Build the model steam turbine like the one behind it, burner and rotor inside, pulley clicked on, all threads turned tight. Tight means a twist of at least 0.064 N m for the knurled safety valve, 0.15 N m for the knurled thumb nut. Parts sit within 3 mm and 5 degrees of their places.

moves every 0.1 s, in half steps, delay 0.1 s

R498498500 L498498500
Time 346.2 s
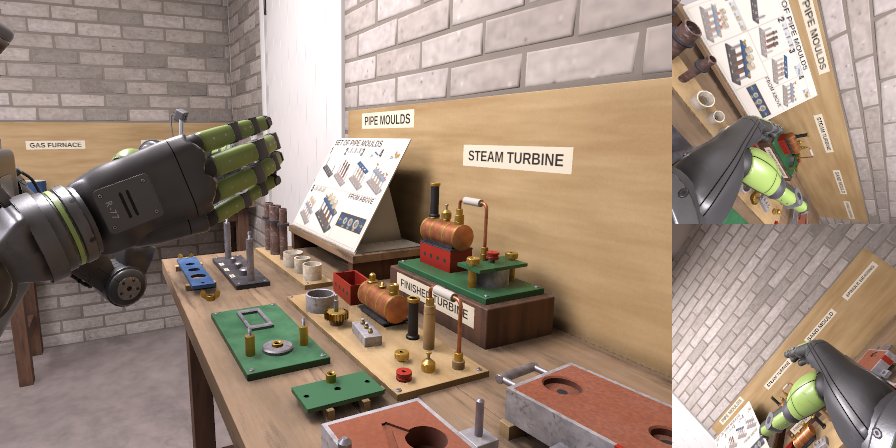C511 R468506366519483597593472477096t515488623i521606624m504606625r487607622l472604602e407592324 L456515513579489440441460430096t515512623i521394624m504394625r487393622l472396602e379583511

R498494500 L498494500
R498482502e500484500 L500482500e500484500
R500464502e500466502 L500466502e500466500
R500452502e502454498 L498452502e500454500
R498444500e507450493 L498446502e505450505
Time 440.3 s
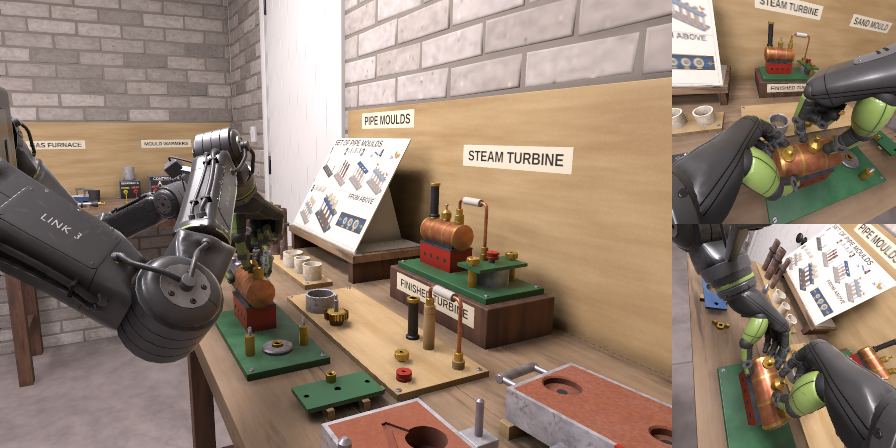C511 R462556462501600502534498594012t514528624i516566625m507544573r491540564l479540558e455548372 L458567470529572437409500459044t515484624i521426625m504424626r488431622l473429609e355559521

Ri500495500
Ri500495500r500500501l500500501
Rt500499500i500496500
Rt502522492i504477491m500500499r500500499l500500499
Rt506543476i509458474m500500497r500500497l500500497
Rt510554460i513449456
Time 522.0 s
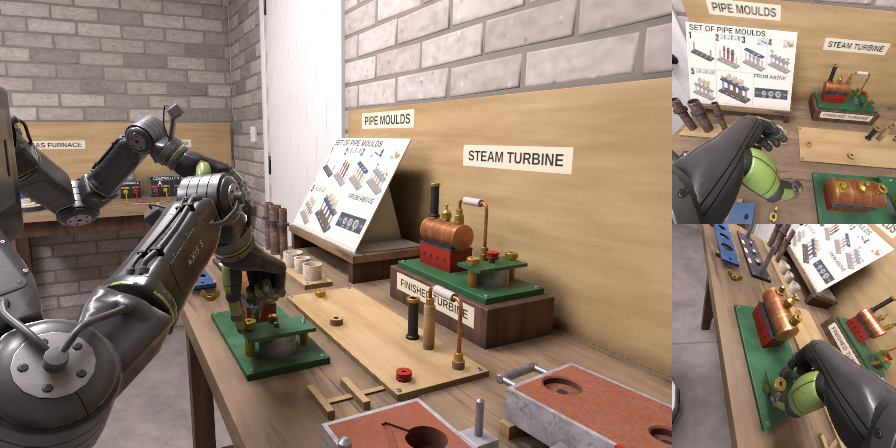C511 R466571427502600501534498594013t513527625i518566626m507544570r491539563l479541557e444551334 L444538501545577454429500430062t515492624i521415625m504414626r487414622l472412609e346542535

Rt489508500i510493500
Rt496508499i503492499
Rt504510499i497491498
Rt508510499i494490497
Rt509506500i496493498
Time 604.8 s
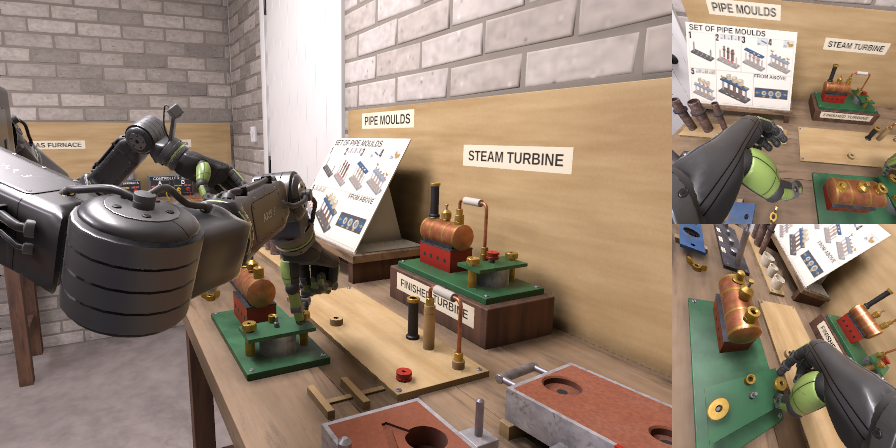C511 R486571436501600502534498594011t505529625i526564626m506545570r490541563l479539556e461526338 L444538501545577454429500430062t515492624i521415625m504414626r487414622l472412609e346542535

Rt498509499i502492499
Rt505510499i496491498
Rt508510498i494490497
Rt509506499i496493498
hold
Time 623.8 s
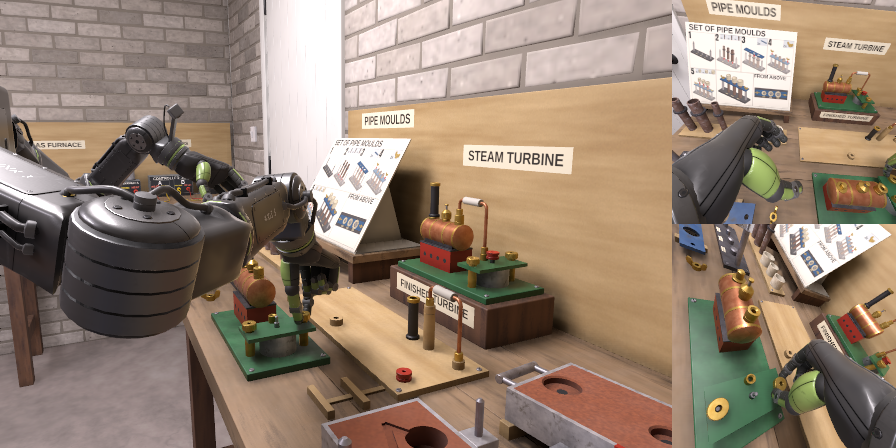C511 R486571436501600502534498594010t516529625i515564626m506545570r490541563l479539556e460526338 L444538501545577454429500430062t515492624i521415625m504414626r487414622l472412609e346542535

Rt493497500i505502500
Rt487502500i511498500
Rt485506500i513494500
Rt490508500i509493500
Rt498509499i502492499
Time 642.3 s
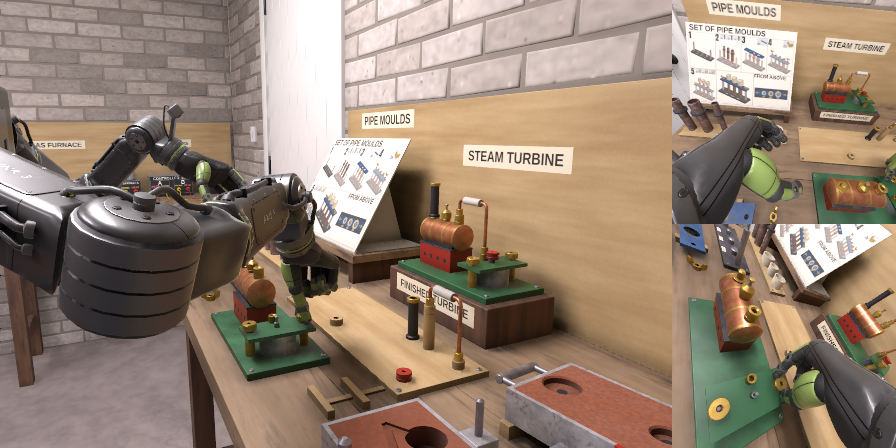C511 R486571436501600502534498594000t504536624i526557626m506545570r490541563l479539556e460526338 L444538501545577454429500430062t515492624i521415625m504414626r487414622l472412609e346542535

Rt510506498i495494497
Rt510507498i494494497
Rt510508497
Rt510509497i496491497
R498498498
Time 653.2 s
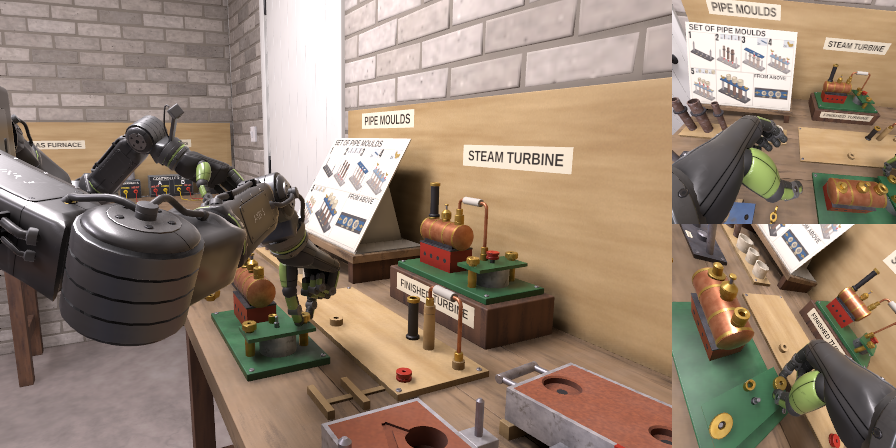C511 R486572436501600501551499586007t514531624i515562625m507545562r490543556l478542551e460528339 L445538501545577454429499430062t515492624i521415625m504414626r487414622l472412609e346542535

hold
R498498500t502506498i501494498
Rt500501500i500499500
Rt500498500i500502500
Rt500496500i500504500
R498498498
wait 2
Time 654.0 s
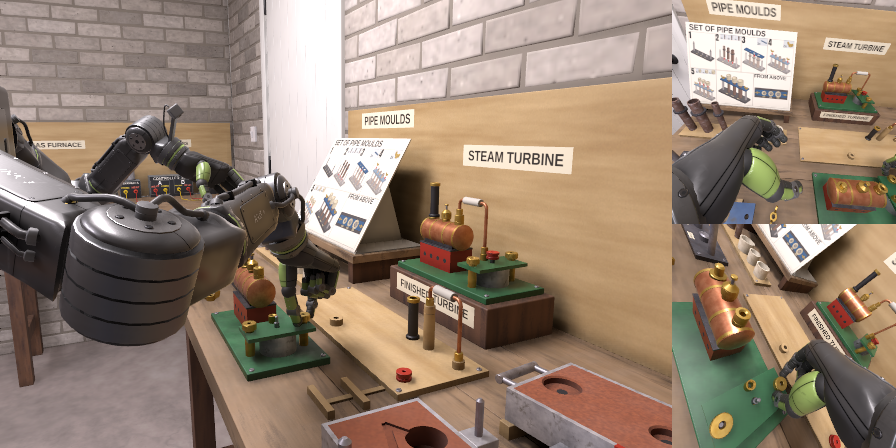C511 R486572436501600501551499586013t514527624i515566625m507545562r490543556l478542551e460528339 L444538501545577454429499430062t515492624i521415625m504414626r487414622l472412609e346542535

hold
Rt501500500m500499504r500498504l500499503
Rm500498507
Rm500499507r500499503
Rr500500502l500500502
Rr500500502
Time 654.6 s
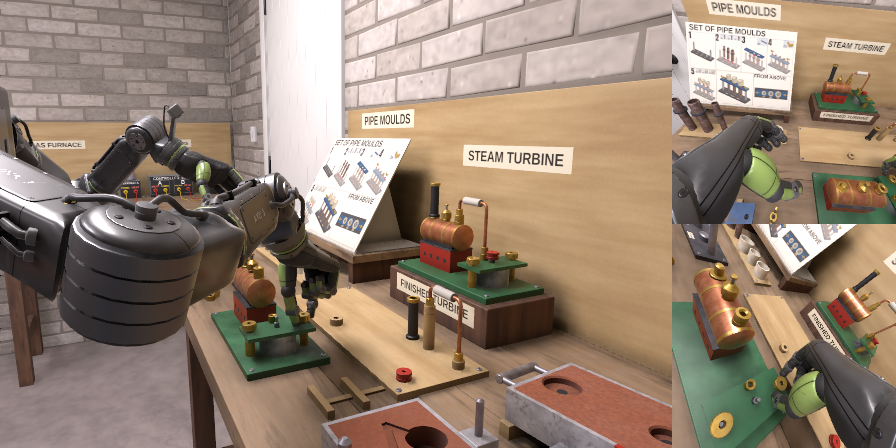C511 R486572436501600501551499586013t515527624i515567625m507543570r490542560l478541554e460528339 L444538501545577454429500430062t515492624i521415625m504414626r487414622l472412609e346542535

R498498500500498500500m499500502
R498498500500496500500r500500502l500500502
R498498500500496500500m500500502r500500502
Rm500500502
Rm500500502r500500502l501500501
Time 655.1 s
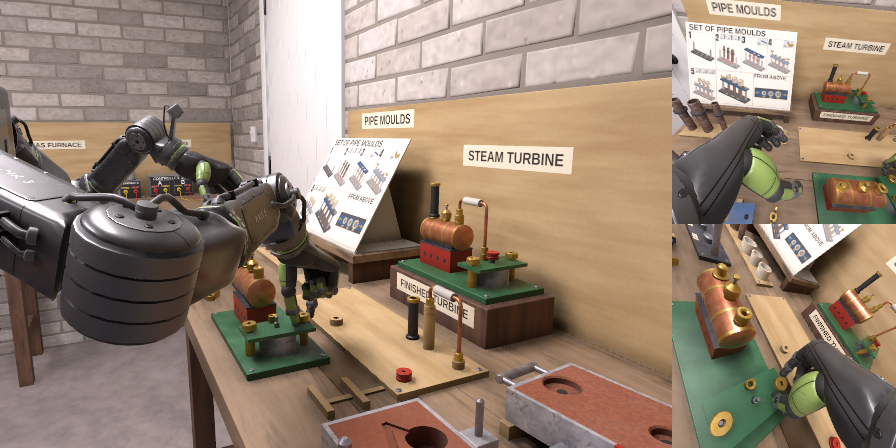C511 R486572436500600501549499587013t515527624i515567625m506543572r490542563l478541556e460528339 L444538501545577454429500430062t515492624i521415625m504414626r487414622l472412609e346542535

hold
Rl500500501
Rr500499501l500499501
hold
Rm500500501r500499501
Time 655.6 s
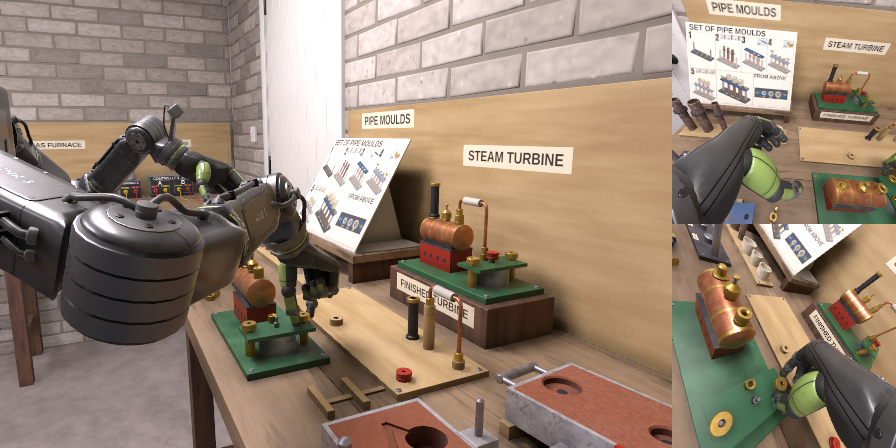C511 R486572436500600501549499587013t515527624i515567625m506543573r490541564l478540558e460528339 L444538501545577454429500430062t515492624i521415625m504414626r487414622l472412609e346542535

Rr500499501l501500501
hold
Rl500499501
Rl500499501
Rt500504500i500495500
hold
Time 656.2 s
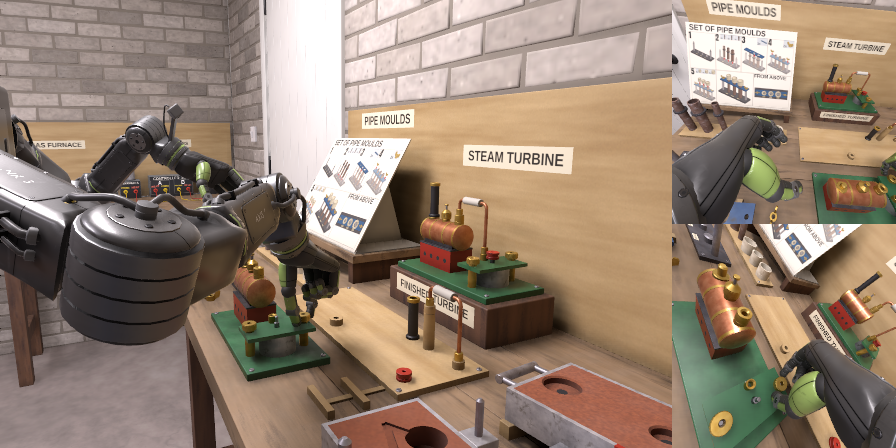C511 R486572436500600501549499587013t515527624i515567625m506543574r490540566l478539559e460528339 L444538501545577454429500430062t515492624i521415625m504414626r487414622l472412609e346542535

R500498498i500495500
Rt500499500i500497500
Rt501503499i501495498
R498500498t501509498i501490497m500500497r500501498l500500498
R498502498t501513497i502487496r500500497l501500497
R498502498t501512497m500500497r500500497
R498504498t501512497m500500497r500500497l501501497
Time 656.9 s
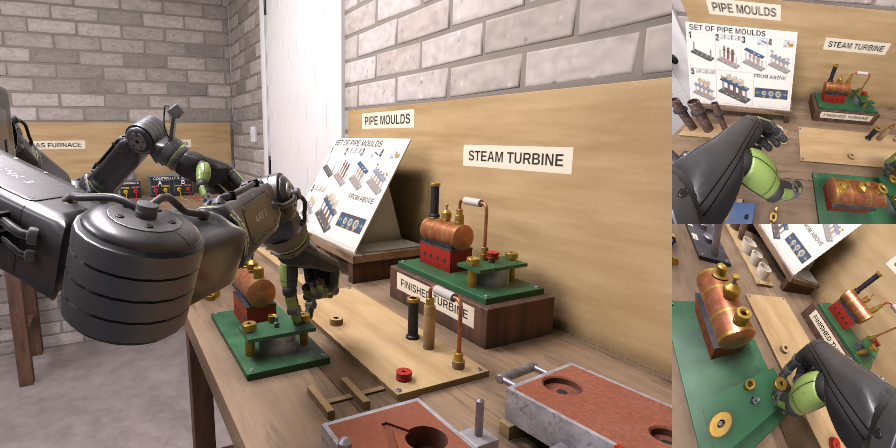C511 R486572436500600501549499587007t515530624i515561625m506543572r490540564l479539558e460528339 L444538501545577454429500430062t515492624i521415625m504414626r487414622l472412609e346542535

Rm500500497r500500497
R498504498500498500500m500500497r500500497l500500498
R498502498m500500497r500500497l500500498
hold
Rm500500497r500501497l500501498
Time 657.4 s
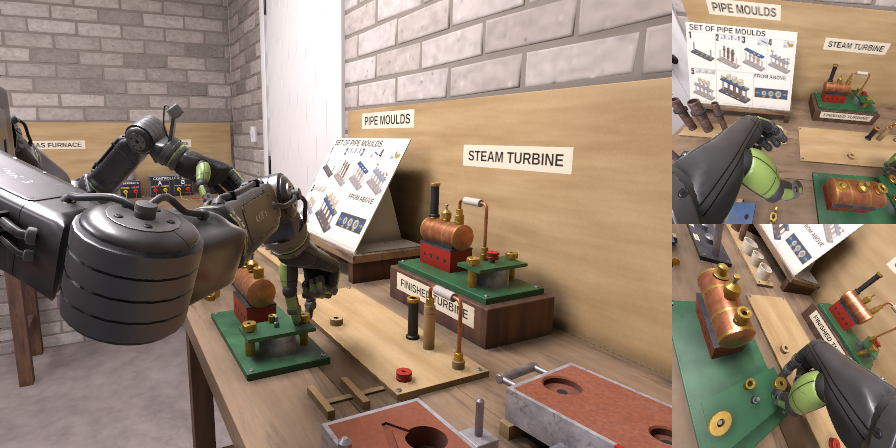C511 R486572436500600501548499588007t516531624i516561625m506544567r490540559l479540554e460528339 L444538501545577454429500430062t515492624i521415625m504414626r487414622l472412609e346542535

hold
Rm500500497l500501498
Rm500501498r499501499
hold
hold
R498504498m500501499r500502499l500501500
hold
R498502498
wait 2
R498502498500506500500
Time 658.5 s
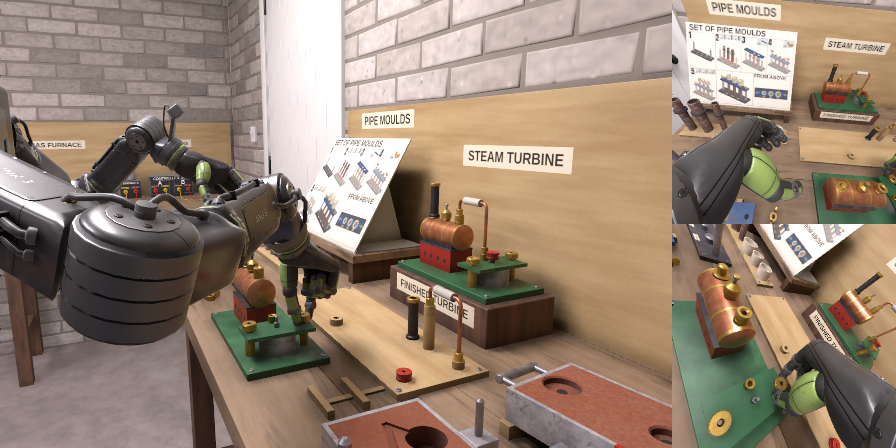C511 R486572436500600501548499588008t516531624i516561625m507545562r490543556l478542551e460528339 L444538501545577454429500430062t515492624i521415625m504414626r487414622l472412609e346542535

R498502498500514500500
R498502498500520500500
R498502498500522500500
R498502498500522498500
R498502498500522498500
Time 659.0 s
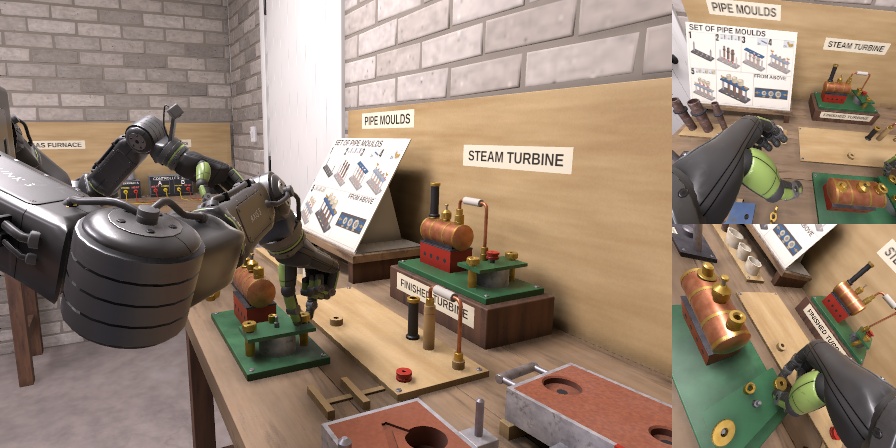C511 R486572436500600501561499580007t514531624i516561625m507545562r490543556l478542551e460529340 L444538501545577454429500430062t515492624i521415625m504414626r487414622l472412609e346542535

R498504498500522500500
R498502498500522500500t504512497
R498502498500522500500
R500498498500492500500t506512497
hold
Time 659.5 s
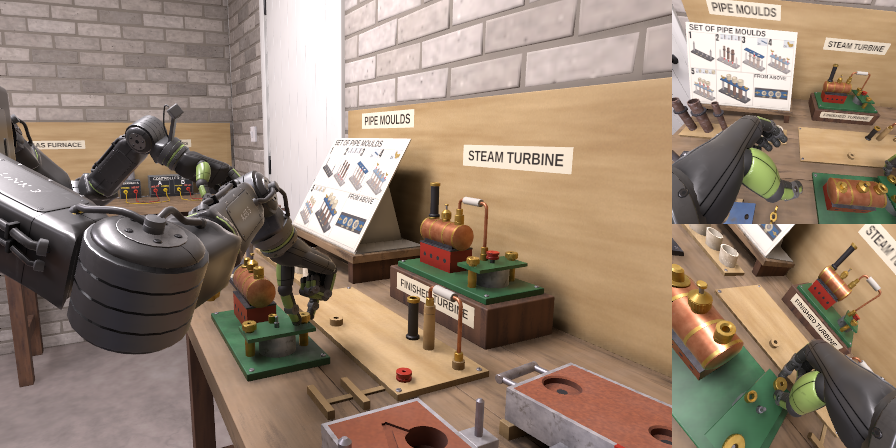C511 R486572436501600501573499568007t512531624i516561625m507545562r490543556l478542551e460531342 L444538501545577454429500430062t515492624i521415625m504414626r487414622l472412609e346542535

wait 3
Rt503506498i501494498
Rt500501500i500500501
Rt500498500i500502500
Rt500496500i499504500
Ri500503499
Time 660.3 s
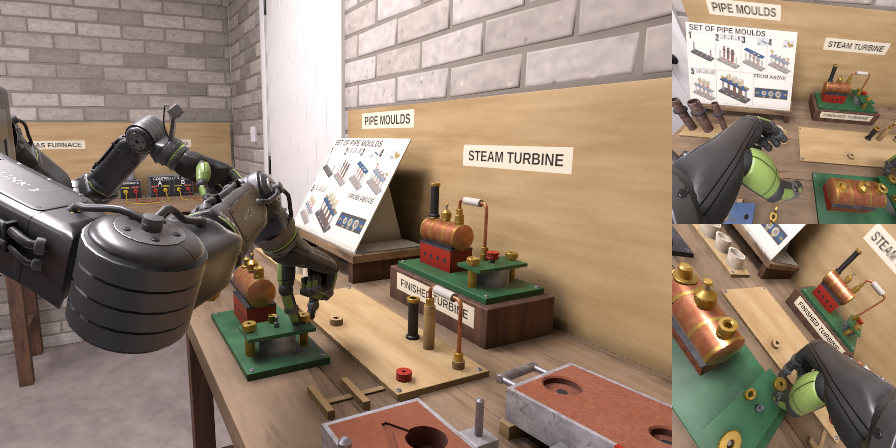C511 R486572436501600501568499573011t513528624i516563626m507545562r490543556l478542551e460530341 L444538501545577454429500430062t515492624i521415625m504414626r487414622l472412609e346542535

hold
Rt500498500i500501500
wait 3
R496496500t501498500i500501500
R496494500
Rt501500500i500502500m500499502r500499502l500499501
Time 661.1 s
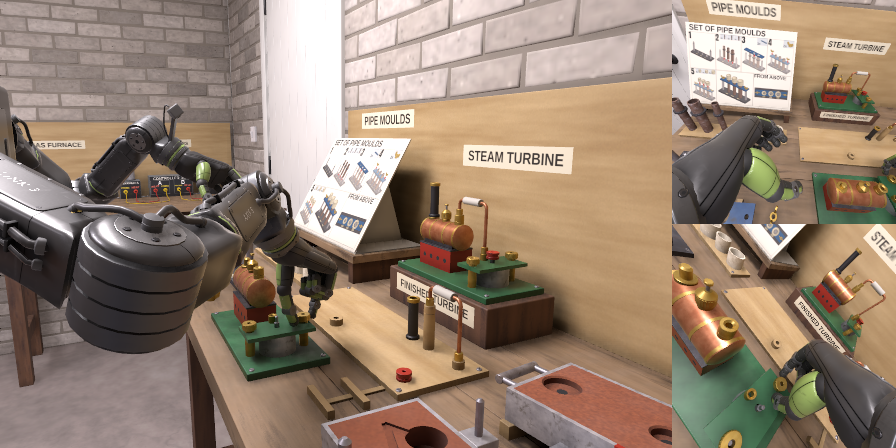C511 R486572436501600501568499573016t514525624i516566626m507545562r490543556l478542551e460530341 L444538501545577454429500430062t515492624i521415625m504414626r487414622l472412609e346542535

R498496498m500498507r500498504l501498503
Rm500498507r500497505l501498506
Ri499500500m500499507r500499506l500500504
Ri499500500m500500505l500499502
Rm500501503r500501503l500500502
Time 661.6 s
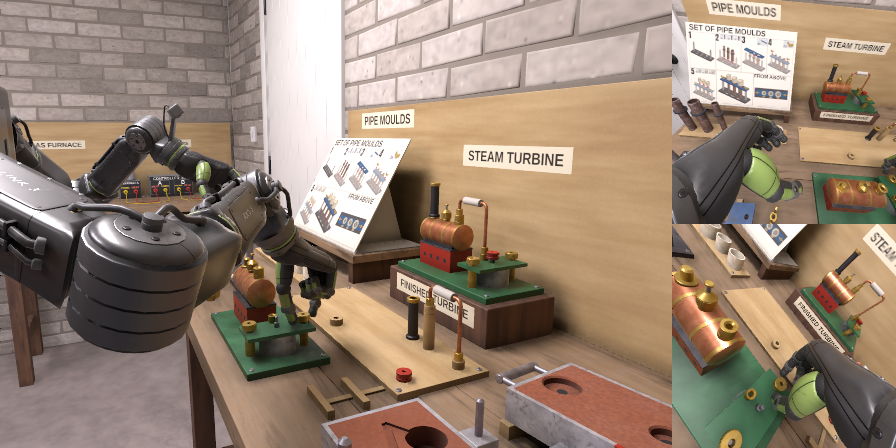C511 R486571436501600501568499573015t514525624i515568626m507543571r490541563l478540556e460530341 L444538501545577454429500430062t515492624i521415625m504414626r487414622l472412609e346542535

Rt501504501i500494500m499501503r500500503l501499503
hold
Rt501504500i501494500r500499502
Rt500505500i500494500
Rt500505500i500499500
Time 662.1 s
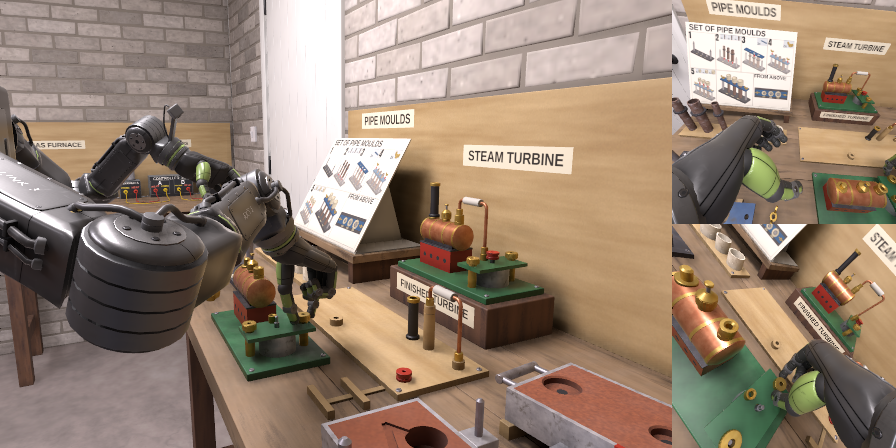C511 R486571436501600501568499573009t515529625i516563626m506544574r490540566l479539559e460530341 L444538501545577454429500430062t515492624i521415625m504414626r487414622l472412609e346542535

Rt500502499i500496498
Rt501506498i502491497m500500498r500500498l500500499
Rt501508497i502489497m500500497r500500497l501500497
Rr500500497
Rm500500497r500500497l501500497
Rt501508498m500500497r500500497
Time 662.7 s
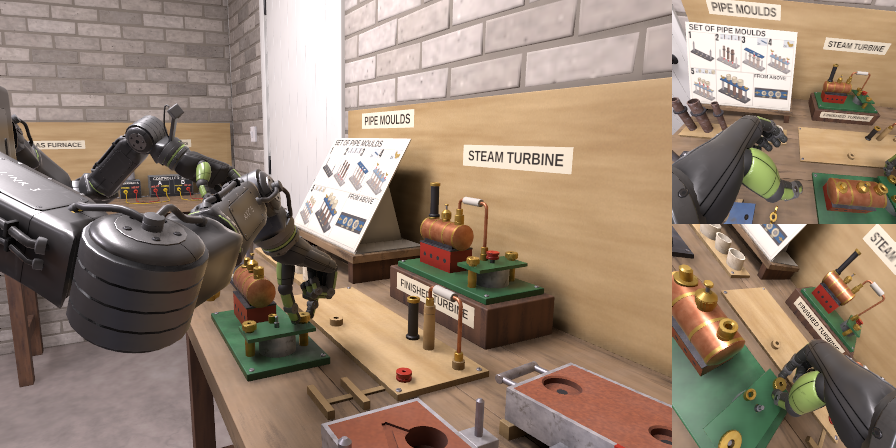C511 R486572436501600501568499573007t515530624i516561626m506544572r490540563l479539557e460530341 L445538501545577454429499430062t515492624i521415625m504414626r487414622l472412609e346542535

Rm500500497r500500497l500500498
Rm500500497r500500497l500500498
hold
Rm500500497r500501497l500501498
hold
Rm500500497l500501498
Rm500500497r499501499l500501499
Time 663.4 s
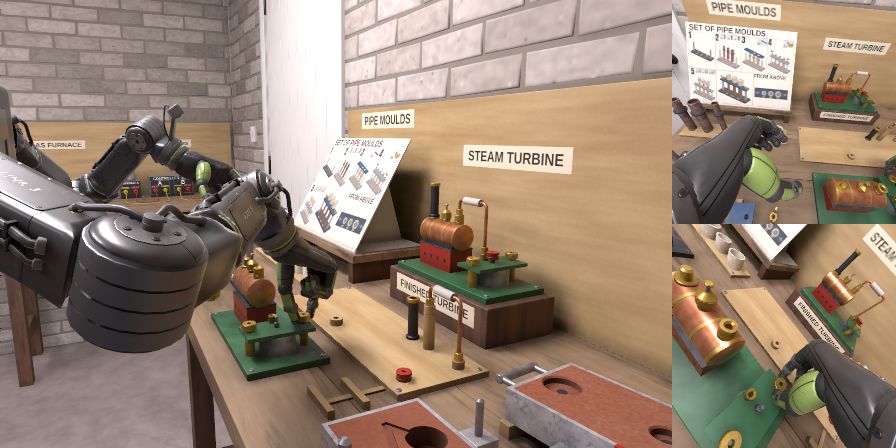C511 R486572436501600501568499573007t515530624i516561626m506544566r491541558l479540552e460530341 L444538501545577454429499430062t515492624i521415625m504414626r487414622l472412609e346542535

hold
hold
Rm500501499r500501499l500501499
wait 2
Rt501504499i501496499m500499502r500499502l500499501
Rt500496500i500504500m500499503l500499502
Rt498495500i501505500m500499503r500499503l501499503
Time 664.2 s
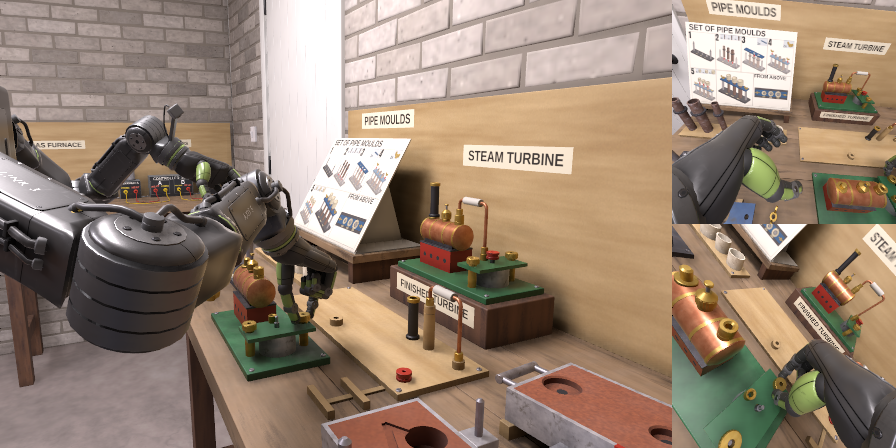C511 R486572436501600501568499573008t515530624i516561626m506545563r490542557l478542551e460530341 L444538501545577454429500430062t515492624i521415625m504414626r487414622l472412609e346542535

Rt494497500i506502500m500500502r500500503
Rt489502500i511498500m500500502l501500502
Rt487506500i512494500m500500502r500500502
Rt491508500i508493500m500500502l500500501
Rt498508500i501492499
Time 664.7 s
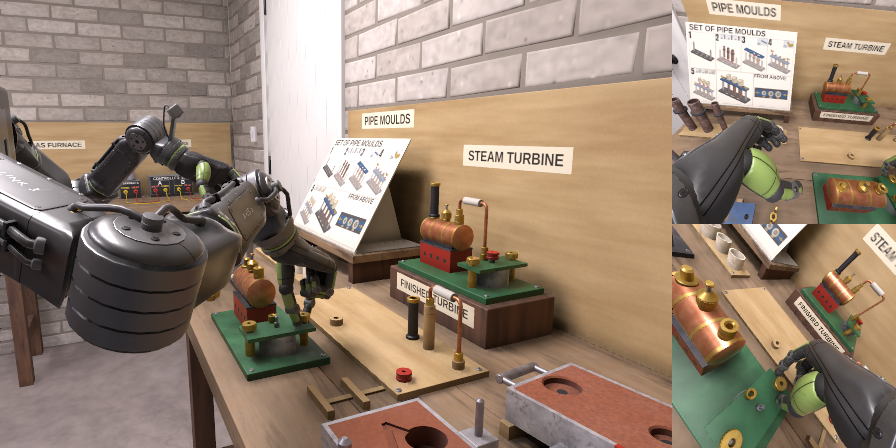C511 R486572436501600501568499573008t502530624i529561626m506544567r490541561l479541555e460530341 L444538501545577454429500430062t515492624i521415625m504414626r487414622l472412609e346542535

Rt506510499i496490498m500500501r500500501l500500501
Rt509510499i494490497
Rt509506499i496493498m500500501
Rt508505499i495494498
Rt509505499i495494498r500500501
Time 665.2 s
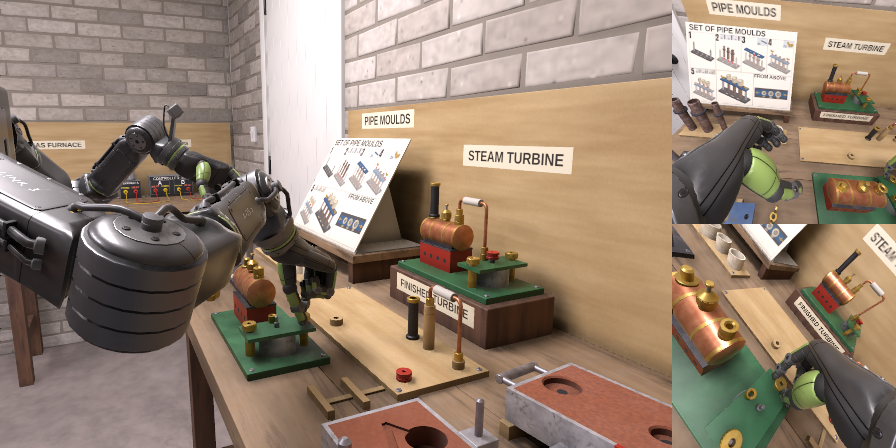C511 R486571436501600501568499573000t504536624i527555626m506544569r490541562l478541556e460530341 L444538501545577454429500430062t515492624i521415625m504414626r487414622l472412609e346542535

Rt510505499i495494497
Rt511506498i495494497l501499501
Rt511507498i494494497
Rt511507498i494493497
Rt511508498m500500501
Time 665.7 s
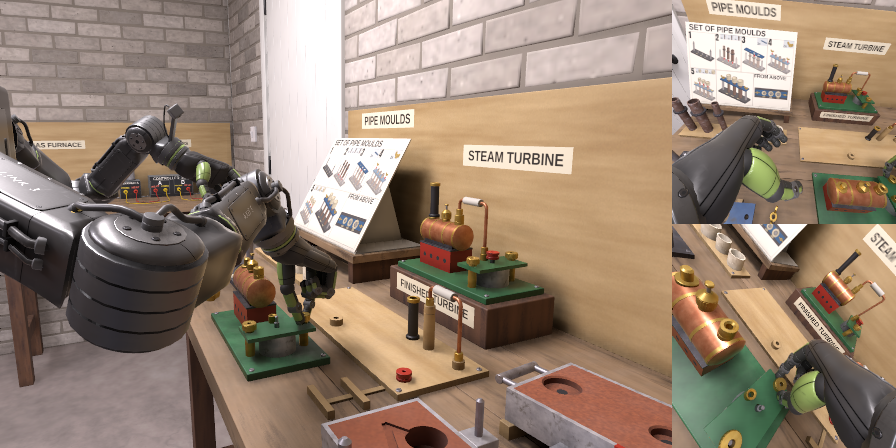C511 R486572436501600501568499573005t507532624i520560626m506544569r490541563l479540557e460530341 L444538501545577454429499430062t515492624i521415625m504414626r487414622l472412609e346542535

Rt511509497i498491497
Rt508498500i498501500
Rt506495500i499504500
Rt504495500i499505500
Rt496497500i503503500
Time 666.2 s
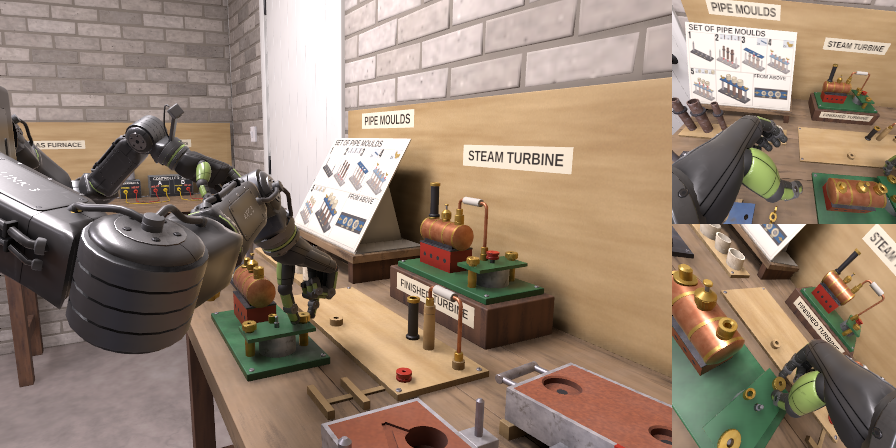C511 R486571436501600501568499573011t516528624i516564626m506544570r490541563l479540557e460530341 L445538501545577454429500430062t515492624i521415625m504414626r487414622l472412609e346542535

Rt490500500i509500500
Rt486505500i513495500
Rt488507500i512493500
Rt495508500i505492499
Rt503509499i498491498
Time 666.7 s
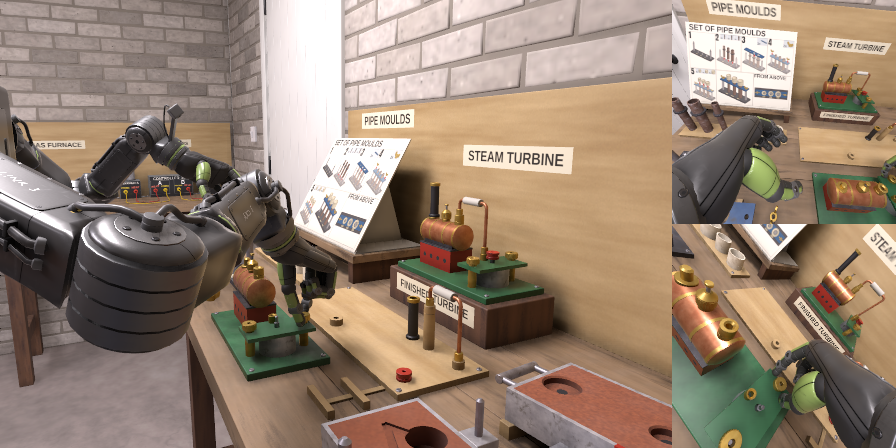C511 R486572436501600501568499573004t501532624i530559626m506544570r490541563l479540557e460530341 L444538501545577454429499430062t515492624i521415625m504414626r487414622l472412609e346542535

Rt508510499i494490497
Rt509506500i495493498
hold
Rt509505499i496494498
Ri495495498
Rt510506498i494495497
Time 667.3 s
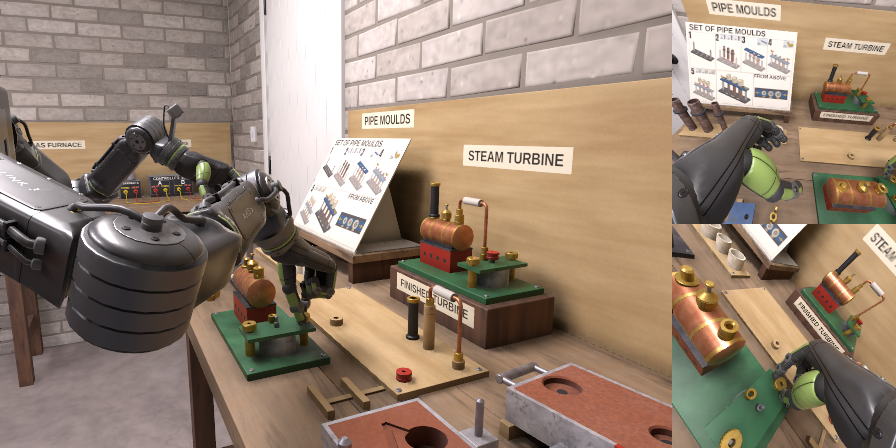C511 R486571436501600501568499573000t505535625i527556626m506544570r490541563l479540557e460530341 L444538501545577454429500430062t515492624i521415625m504414626r487414622l472412609e346542535

Rt510507498i494494497
Rt511508497i495494497
Rt511509497i495493497
Rt508509497
Rt502508497i498493498
